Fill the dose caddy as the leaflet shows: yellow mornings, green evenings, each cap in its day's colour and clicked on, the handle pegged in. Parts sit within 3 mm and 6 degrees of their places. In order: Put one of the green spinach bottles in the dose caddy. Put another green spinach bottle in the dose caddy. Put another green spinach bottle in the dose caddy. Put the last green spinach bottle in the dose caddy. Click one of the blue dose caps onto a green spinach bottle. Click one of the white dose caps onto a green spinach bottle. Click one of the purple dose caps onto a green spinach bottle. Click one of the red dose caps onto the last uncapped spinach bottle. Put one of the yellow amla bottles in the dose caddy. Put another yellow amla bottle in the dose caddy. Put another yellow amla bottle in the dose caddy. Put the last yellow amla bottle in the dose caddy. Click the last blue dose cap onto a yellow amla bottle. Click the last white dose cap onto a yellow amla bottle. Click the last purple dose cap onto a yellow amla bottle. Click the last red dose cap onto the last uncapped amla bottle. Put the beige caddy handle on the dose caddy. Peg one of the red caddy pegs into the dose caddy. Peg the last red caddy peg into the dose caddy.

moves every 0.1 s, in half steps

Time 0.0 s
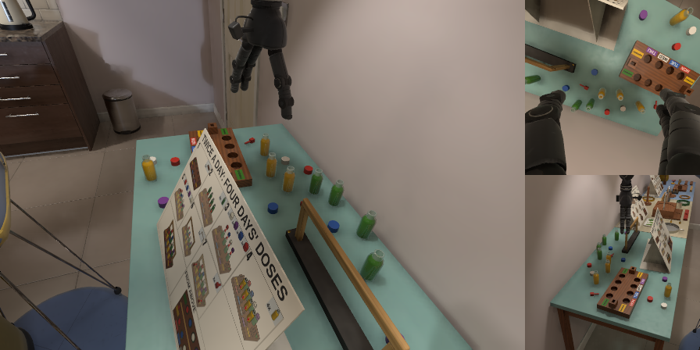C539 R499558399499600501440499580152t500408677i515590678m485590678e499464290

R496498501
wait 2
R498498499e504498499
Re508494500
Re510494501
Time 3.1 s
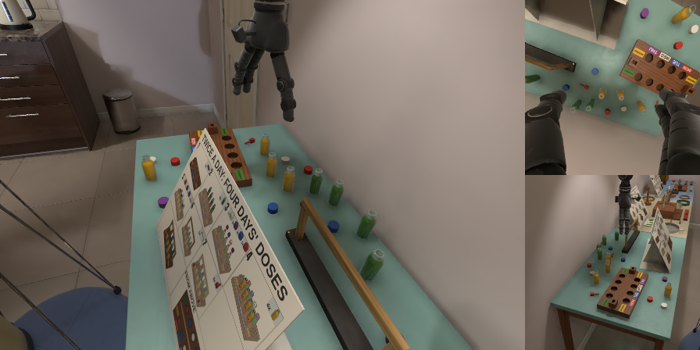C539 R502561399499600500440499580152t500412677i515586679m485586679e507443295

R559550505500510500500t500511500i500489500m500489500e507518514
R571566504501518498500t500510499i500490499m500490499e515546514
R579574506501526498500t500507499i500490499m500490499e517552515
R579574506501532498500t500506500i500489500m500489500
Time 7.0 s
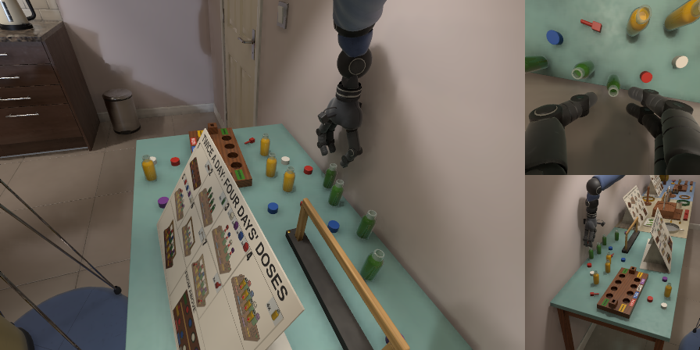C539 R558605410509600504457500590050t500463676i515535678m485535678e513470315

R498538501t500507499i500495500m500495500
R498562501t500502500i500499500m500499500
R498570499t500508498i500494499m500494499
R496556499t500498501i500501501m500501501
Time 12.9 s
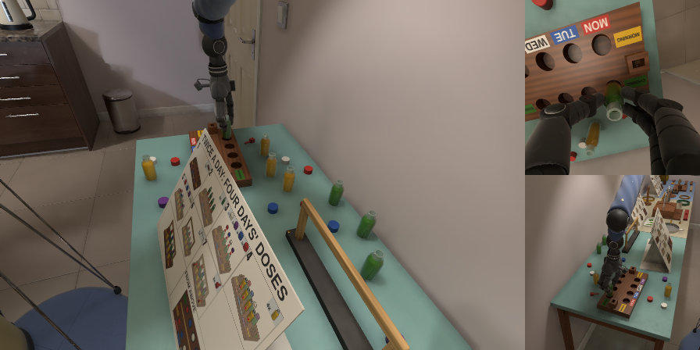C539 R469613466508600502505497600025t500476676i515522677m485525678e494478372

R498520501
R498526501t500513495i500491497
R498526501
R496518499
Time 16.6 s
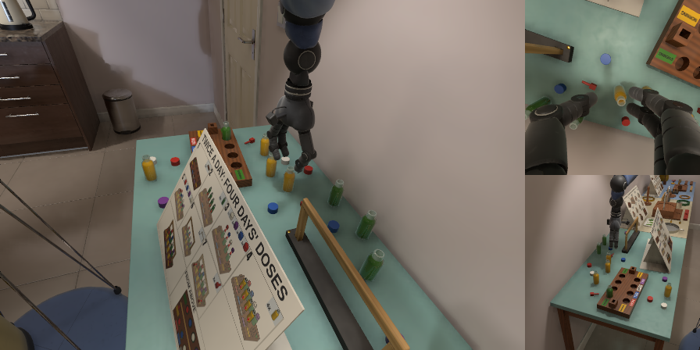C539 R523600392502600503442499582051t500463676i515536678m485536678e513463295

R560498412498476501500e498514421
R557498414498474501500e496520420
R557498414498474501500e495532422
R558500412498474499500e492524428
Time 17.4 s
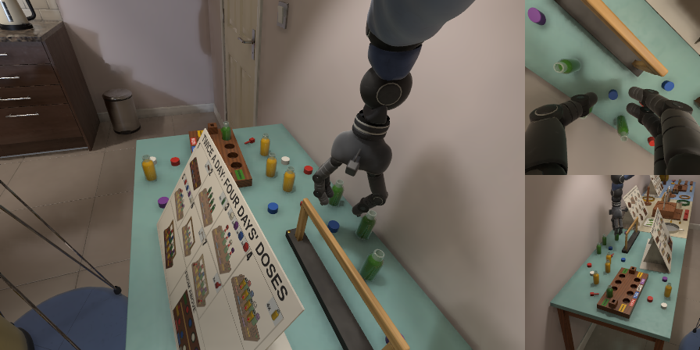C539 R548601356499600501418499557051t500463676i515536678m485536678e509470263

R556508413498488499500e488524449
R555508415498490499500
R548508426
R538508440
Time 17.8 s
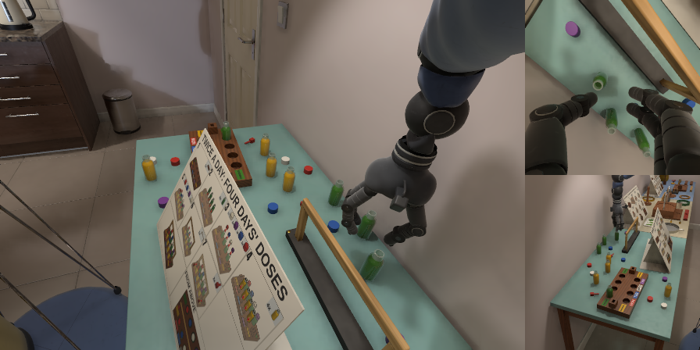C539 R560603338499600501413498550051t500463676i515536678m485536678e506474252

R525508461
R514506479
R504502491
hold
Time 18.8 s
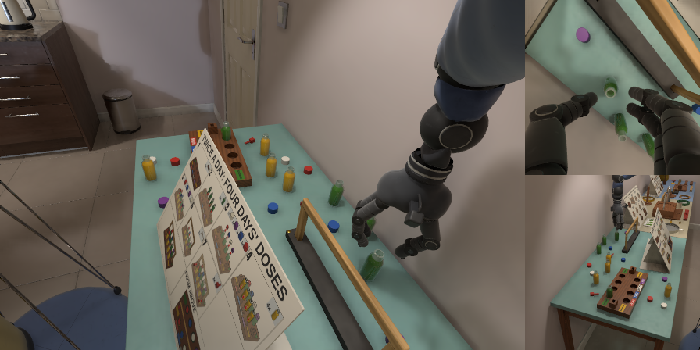C539 R565605332499600500414499550051t500463676i515536678m485536678e506475250

R496496501
R496496501
hold
R498500501i500499500m500499500
R500516500t500504499i500496499m500497499
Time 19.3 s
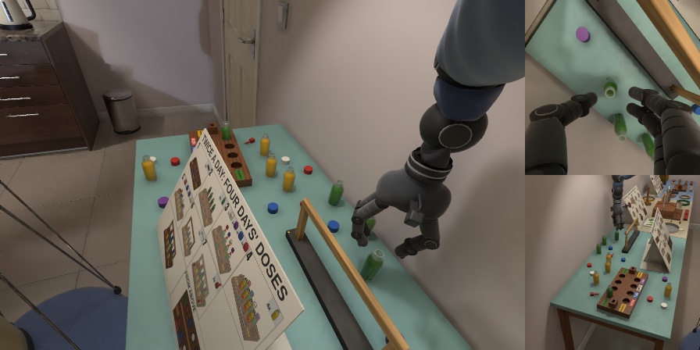C539 R565606332499600500413499550051t500463676i515536678m485536678e506475250

R502536499t500502500i500497500m500498500
R502556499t500505499i500496499m500496499e508544510
R502566499t500499500i500499500m500500501
R501556498t500499500
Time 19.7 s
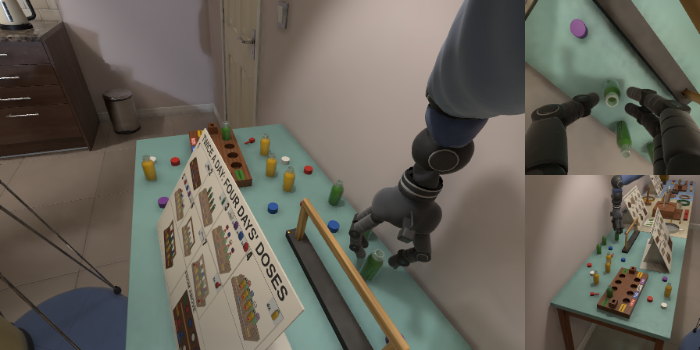C539 R566617331499600500413499550044t500467676i515532678m485533678e507482253

R498534501i500501500m500501500
R496512501
hold
hold
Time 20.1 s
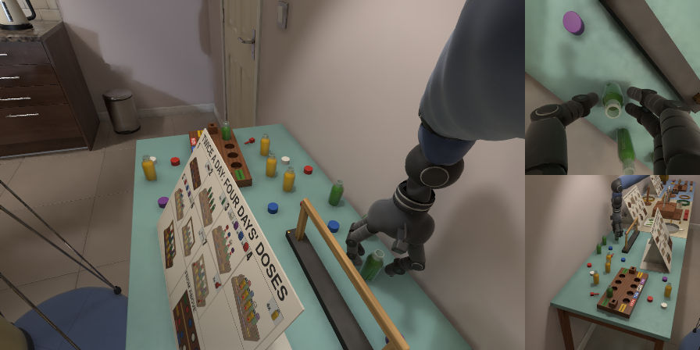C539 R566622331499600500413499550046t500465676i515533678m485534678e508485253

hold
Rt500503500i500496500m500496500
Rt500511500i500488500m500489500
Ri500489500m500489500
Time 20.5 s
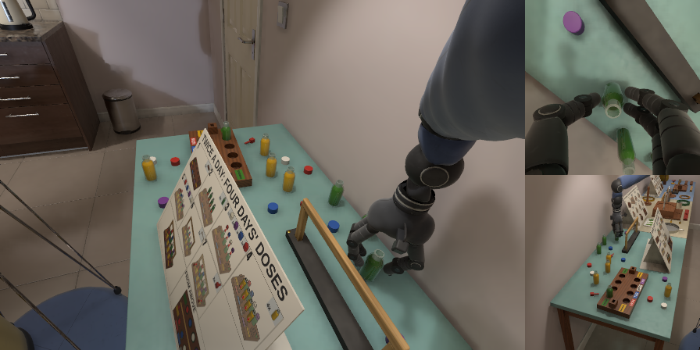C539 R566622331499600500413499550034t500471676i515527678m485528678e508485253

Rt500501500i500499500m500499500
Rt500506498i500496498m500496498
Rt500514495i500489496m500491497
R495494503t500521493i500483495m500484495
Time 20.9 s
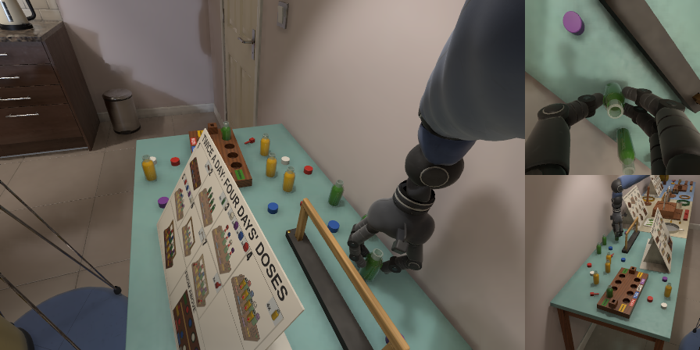C539 R566622331499600500413499550026t500475675i515525677m485523677e508485253

R488484515
R475472531t500513496i500487497m500491498
R457464555t500511496i500488496m500492498
R444462574500498500500t500513496m500491498e510486534
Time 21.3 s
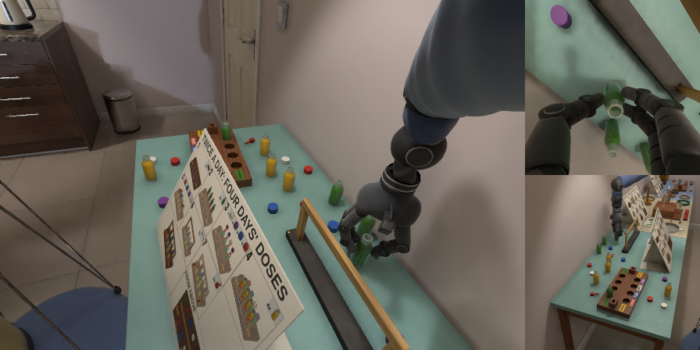C539 R559617340500600501413499550025t500475676i515524678m485522677e508483255

R437464585500496500500t500515495i500486496m500490497e512488540
R435466584500494500500t500517494i500484495m500488496e513488547
R433472584500492500500t500518493e513488553
R433474584500490500500
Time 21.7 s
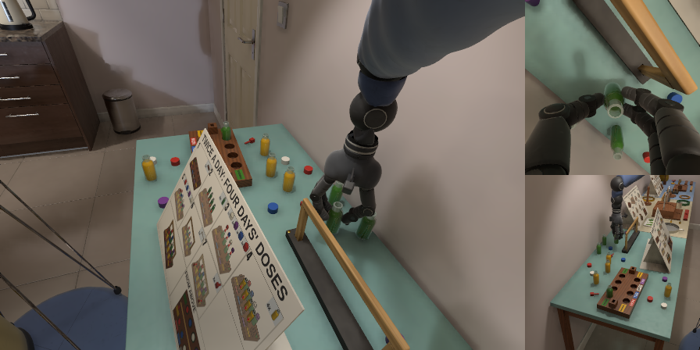C539 R546611358500600500411500545025t500476676i515524678m485522677e510479264

R432476586499490502500t500517494i500485495
R431482583499490502500
R427486582500490500500e512500565
R427488582502490501500t500516494m500489496e510498565
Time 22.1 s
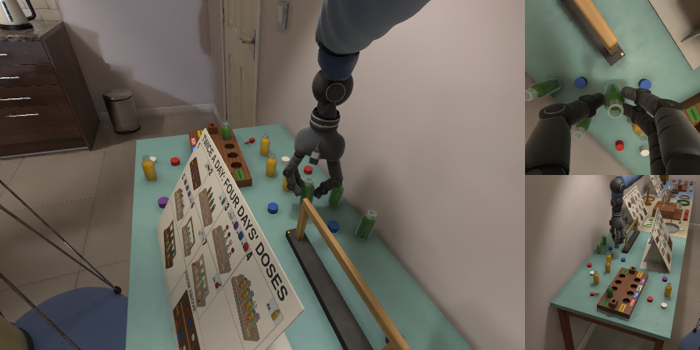C539 R531608376500600500408500538025t500476676i515524678m485522677e513478276

R427490584502488501500e509500568
R427494582500488500500e508500574
R429490583500490500500e505496576
R429486583499490502500e503498575
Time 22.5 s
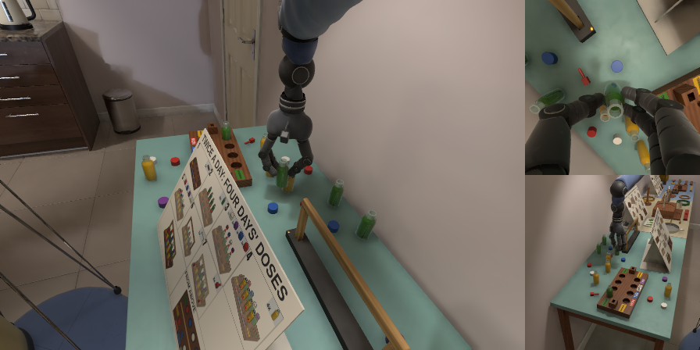C539 R516607395500600500405500531025t500476676i515524678m485522677e514477293

R431484583499490502500e502500581
R434484586500490500500e499500584
R436484589502488501500e494498585
R434488588502488501500e493502585
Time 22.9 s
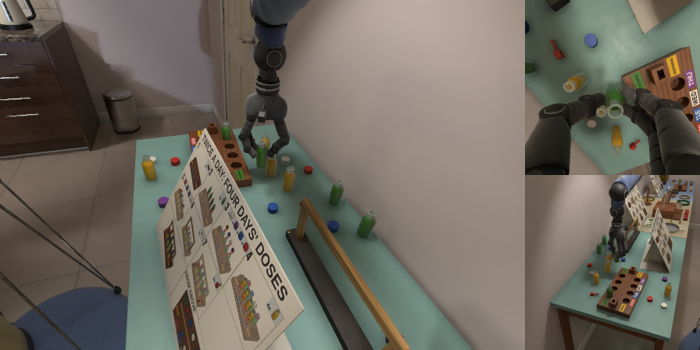C539 R501604413499600501403499522025t500476676i515524678m485522677e514475311

R436488589500490500500e489502590
R436492587500490500500e484502595
R436498589502490501500
R437498591502492501500
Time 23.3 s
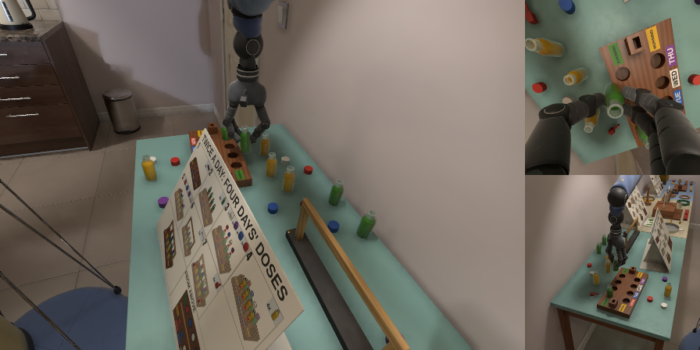C539 R488604433499600501401499515025t500476676i515524678m485522677e510475331

R438508587500494500500
R441514586501496498500e472518594
R448524571e473520580
R459526554502498501500
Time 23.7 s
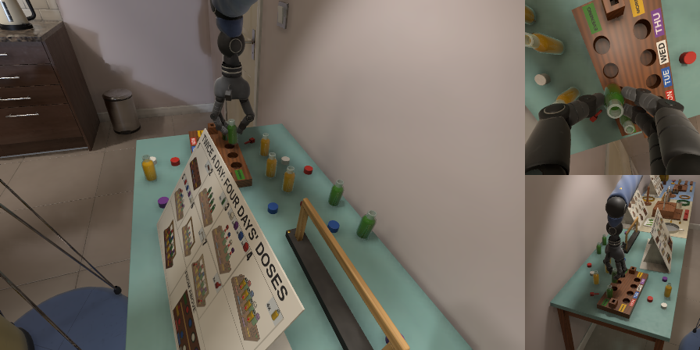C539 R476608449499600500401499513025t500476676i515524678m485522677e504479351

R476524531502498501500
R489518512
R497510503
R498502501
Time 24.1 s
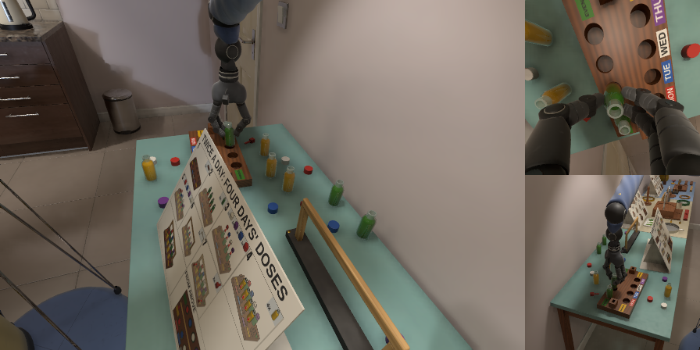C539 R474612452499600501401499512025t500476676i515524678m485522677e503482356

hold
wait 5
R498498499
hold
hold
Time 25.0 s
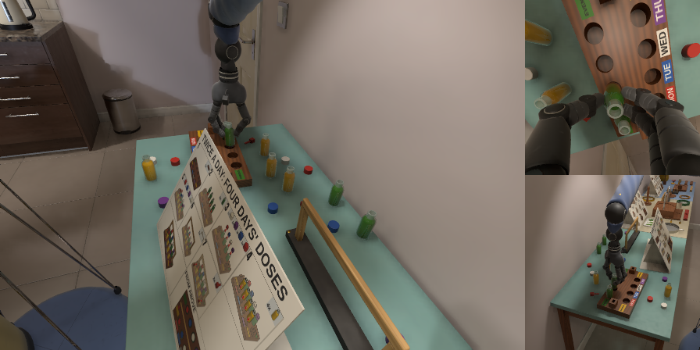C539 R474612452499600501401499512025t500476676i515524678m485522677e503483356

R498496499
Rt500515495
hold
R497500503499500504500
R499504504498500508500
R497516503
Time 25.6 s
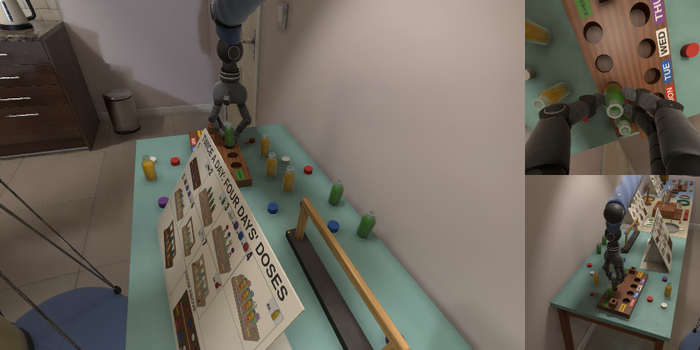C539 R474613452496600500401496512025t500475676i515524678m485522677e503484356

R498526501
R496528499
R498522499i500486495m500490497
R498510499t500515495
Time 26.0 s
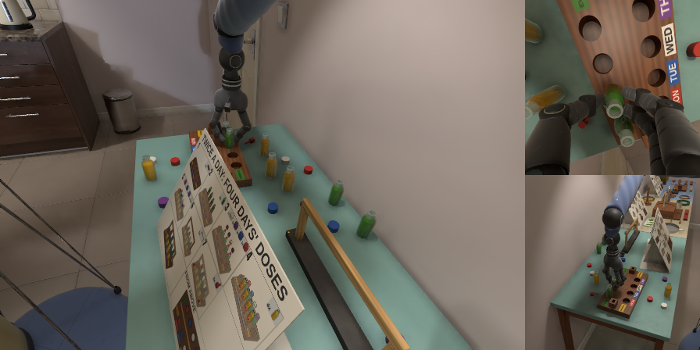C539 R474618453495600500401496512025t500475676i515524678m485522677e503488356

hold
hold
Rt500511496i500490496m500492497
R498492501t500504499i500496499m500497499
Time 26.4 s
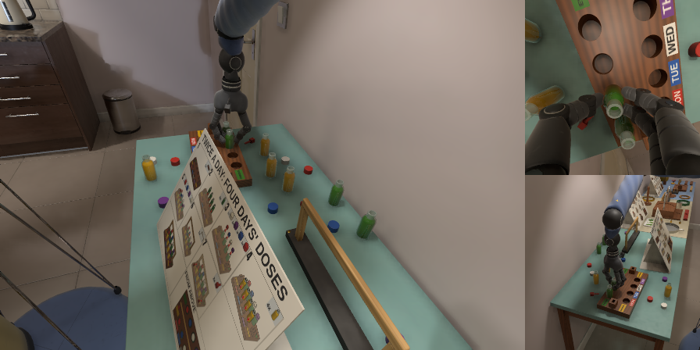C539 R474619453496600500401496512025t500475676i515524678m485522677e503488356

Rt500499500i500501500m500501500
Rt500498500i500502500m500502500
Rt500497500i500503500m500503500
Rt500496500i500504500m500504500
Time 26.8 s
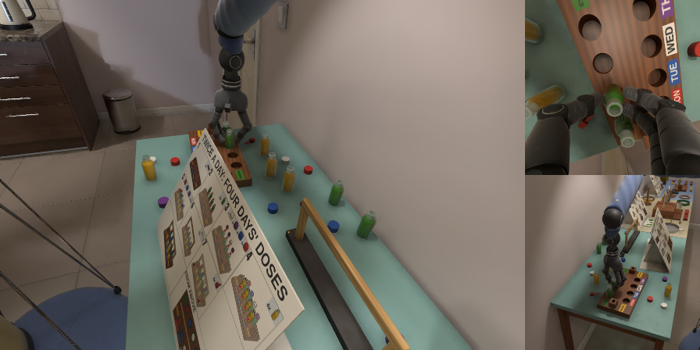C539 R474619453496600500401496512030t500473676i515526678m485524677e503488356

Rt500490500i500510500m500511500
Rm500510501
hold
hold
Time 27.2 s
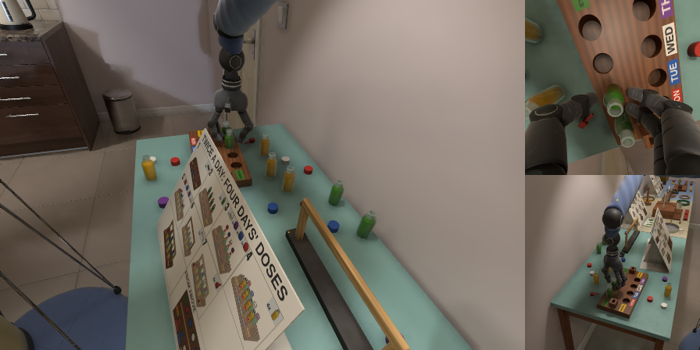C539 R474619453496600500401496512049t500463676i515535678m485534678e503488356

R498476499m500502500
R501450496
R509430488500502500500e507456479
R520426478500506500500
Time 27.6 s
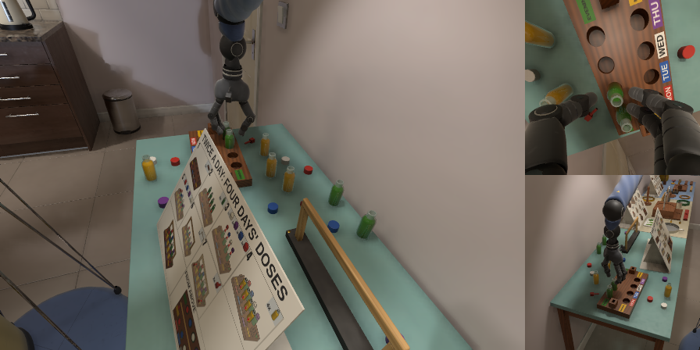C539 R476608451496600501401496513051t500463676i515536678m485536678e504482354

R538438464500510500500
R556458450501514498500
R573474442501518498500
R580482438501522498500e522494423
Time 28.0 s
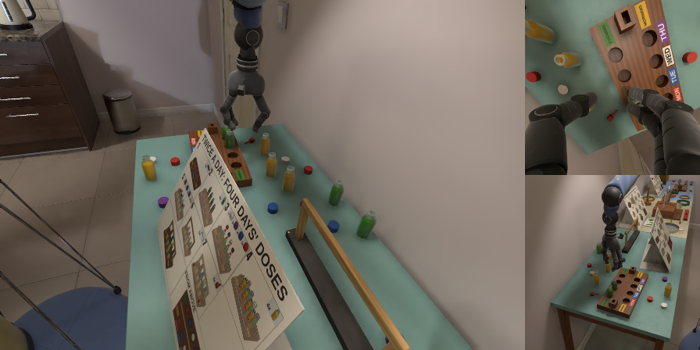C539 R490600440497600502403497525051t500463676i515536678m485536678e508476340

R582490437501524498500e520498423
R583492437503526497500e518502424
R584492437503526497500e515502427
R583494435501524496500e512502429
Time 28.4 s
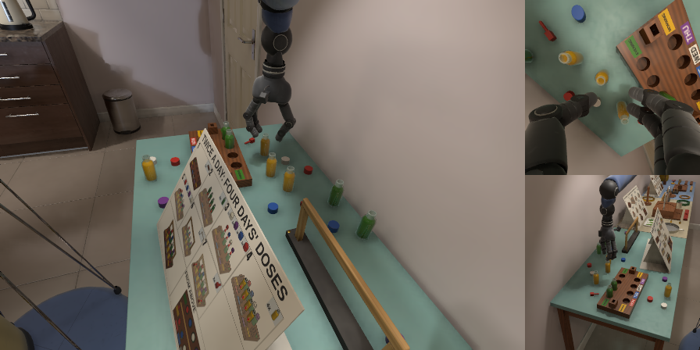C539 R509599426499600504409498542051t500463676i515536678m485536678e512475323

R583494435501526496500e510506430
R583494437503526497500e508504430
R585496435503524497500
R585496435501524496500
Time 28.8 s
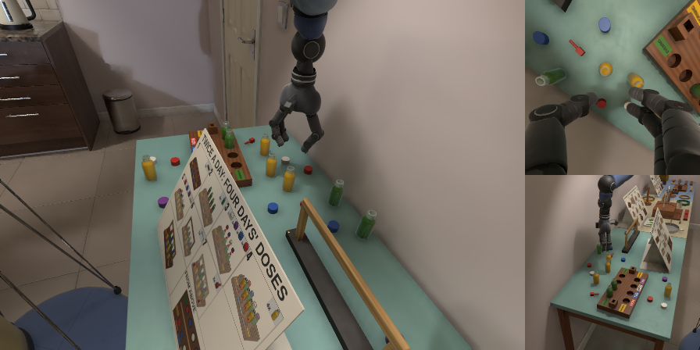C539 R528598412502600506419498559051t500463676i515536678m485536678e514476307

R583498435501526496500
R583500437502524494500e501508447
R583506437501520496500e500506452
R580510440501514496500
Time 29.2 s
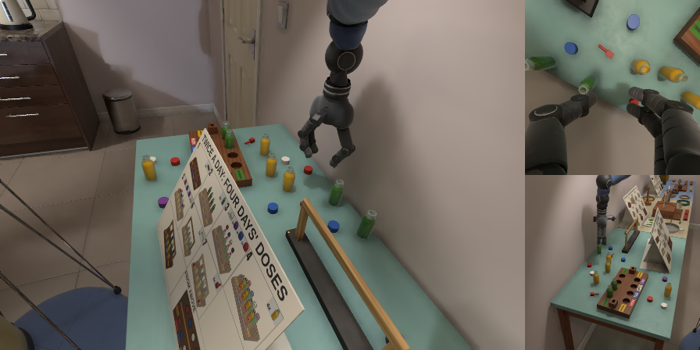C539 R547600398505600506430499571051t500463676i515536678m485536678e515477295

R567518447501508498500
R552520460501504498500
R533518476
R516514488
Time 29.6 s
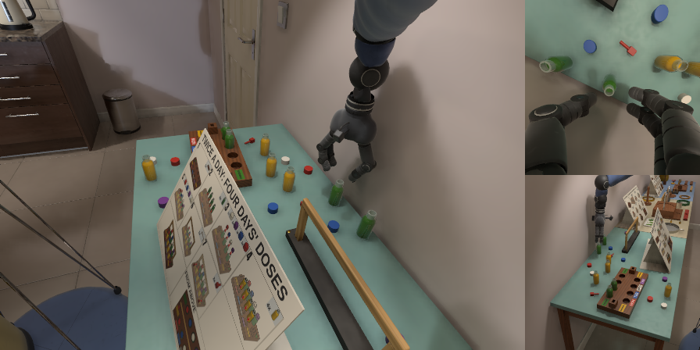C539 R558604391505600506432499573051t500463676i515536678m485536678e515480290

R503506495
hold
hold
hold
hold
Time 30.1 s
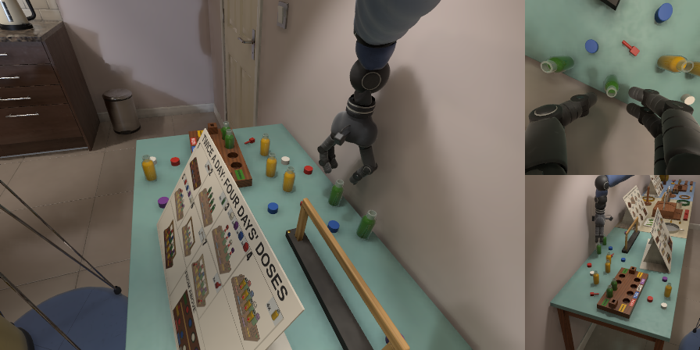C539 R558605390506600506432500573051t500463676i515536678m485536678e515481290

hold
hold
R495496503
hold
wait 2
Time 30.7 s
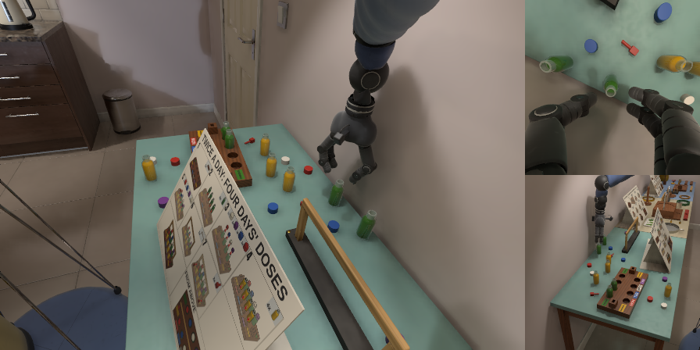C539 R558605391506600506432500573051t500463676i515536678m485536678e515481290

R498516499t500501500i500499500m500499500
R501538498t500507499i500494499m500494499
R502558499t500502500i500498500m500498500e502530515
R502564501t500508499i500493499m500493499
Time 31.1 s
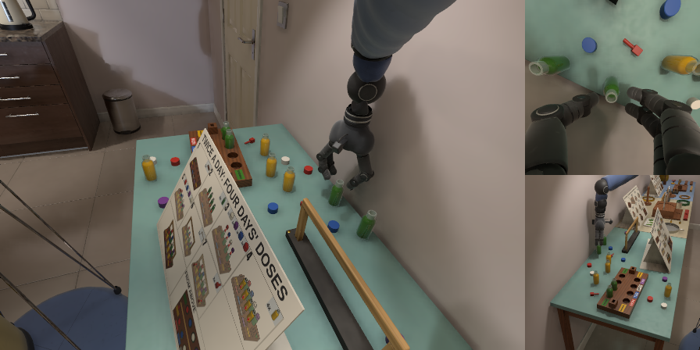C539 R558611390506600506432499573045t500466676i515534678m485533678e515484292

R500554500t500498501i500501501m500501501
R498532499t500498501
R496512499
Ri500501500m500501500
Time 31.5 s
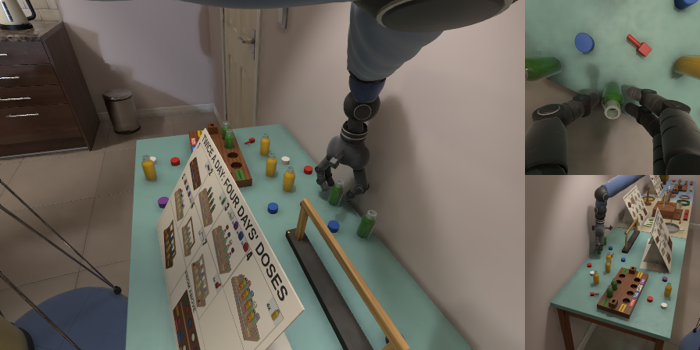C539 R559622390506600506432500573045t500466677i515533678m485533678e515489293

R498496501
hold
hold
hold
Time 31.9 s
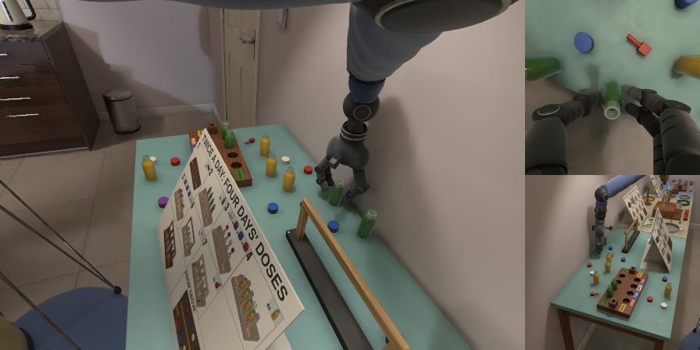C539 R559622390506600506432500573046t500465677i515533678m485533678e515489293

R498496499t500509500i500491500m500491500
R499496498t500503499i500498499m500498499
Rt500509497i500493498m500493498
R498496499t500505500i500495500m500495500
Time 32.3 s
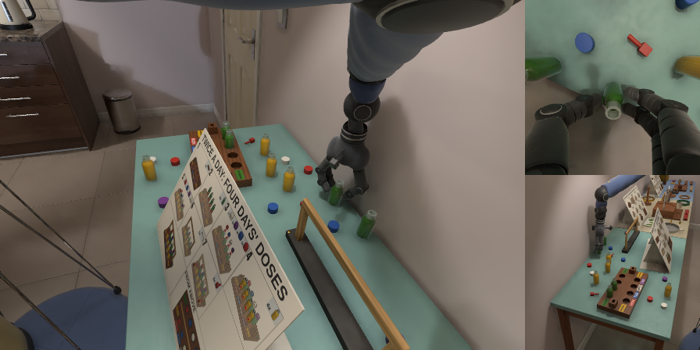C539 R559622390506600506432500573033t500472675i515528677m485527677e515489293

Rt500503501i500497501m500497501
Rt500497501i500497501m500497501
Rt500502500i500499500
Rt500511496i500493497m500493497
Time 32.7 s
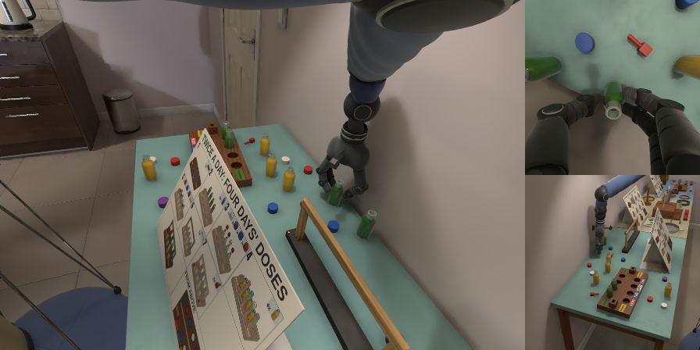C539 R559622390506600506432500573029t500473676i515525678m485524678e515489293

R496494501t500516495i500490497m500490497
R490478506m500490496
R481458516t500514496i500488497m500489497
R462442534500498500500t500515495i500487496m500488496
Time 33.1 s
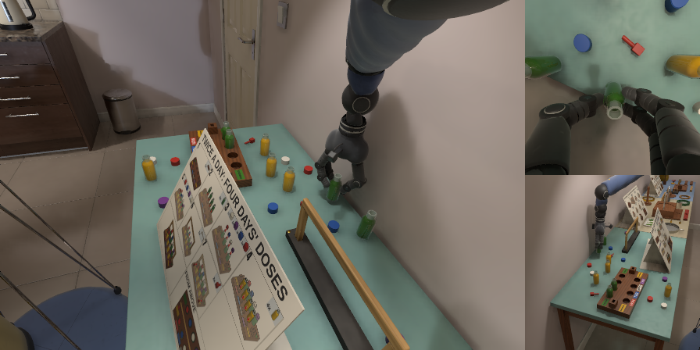C539 R556617392506600507432499573026t500476676i515524678m485523677e515487293

R441436551500492500500t500516494i500486495m500487496
R431436561500486500500t500517493i500485495m500486495e499470535
R426444561500480500500e498466539
R424448561500476500500t500517494m500487496e498474539
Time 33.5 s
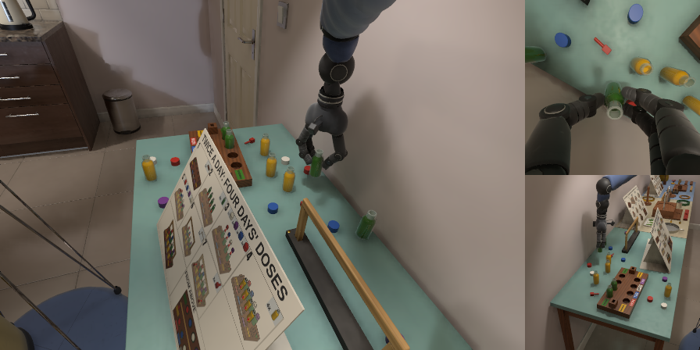C539 R542604405506600508423500564025t500476676i515524678m485523677e515480298

R420452560499472502500i500486496e498478541
R417456559499472502500
R409462555500474500500
R406470550500474500500
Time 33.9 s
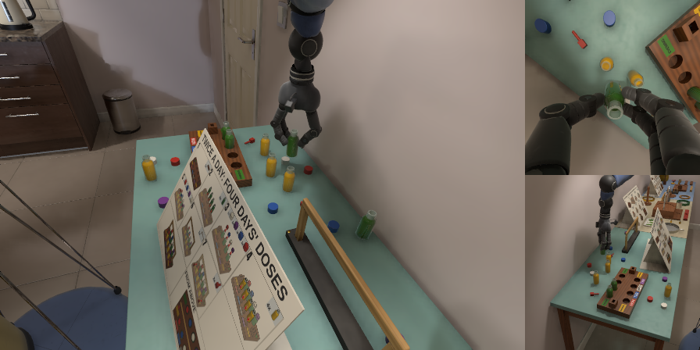C539 R526597416504600508413500550025t500476676i515524678m485523677e514475306

R405480548499472502500t500515494e495486544
R402492545499472502500
R398502544500472500500
R400514542500474500500
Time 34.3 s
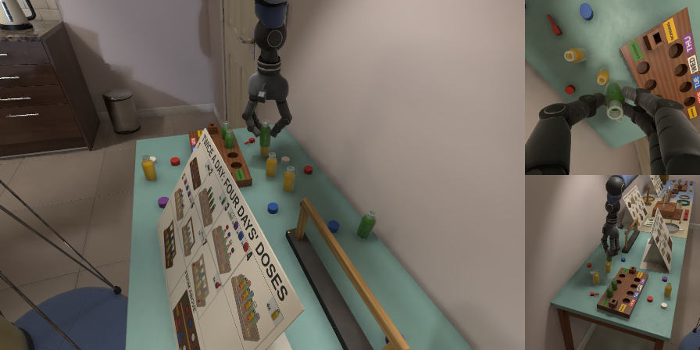C539 R502596427503600509404500528025t500476676i515524678m485523677e513473316

R402522543499474502500t500515495i500487496m500488497e493512560
R407532540499478502500
R412540537500482500500
R430546531502490501500i500488496m500489496
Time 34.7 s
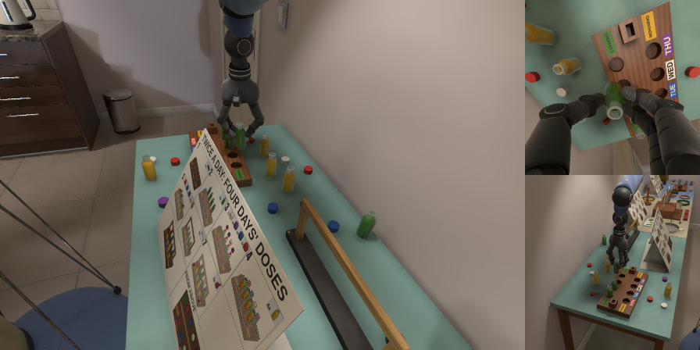C539 R483604435501600509401500513025t500476676i515524678m485523678e511477330

R449544522502494501500t500514495
R472536511
R486524505t500513495i500489496m500490496
R496510501
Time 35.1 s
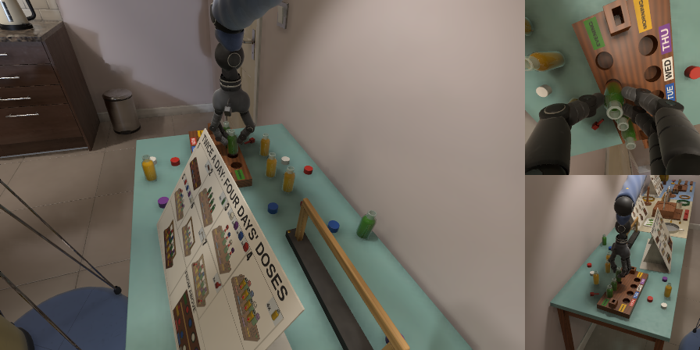C539 R478611438501600509401500512025t500476676i515524678m485523678e510483335

hold
hold
Rt500515495i500487496m500489497
hold
hold
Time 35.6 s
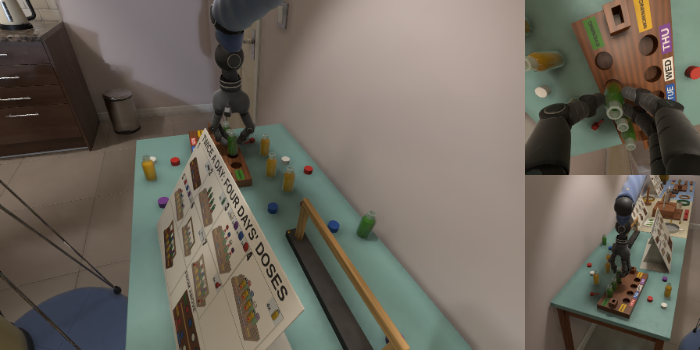C539 R478611438501600510401499512025t500476676i515524678m485523678e510483335

hold
hold
R498498499
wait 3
R499500502497500503500
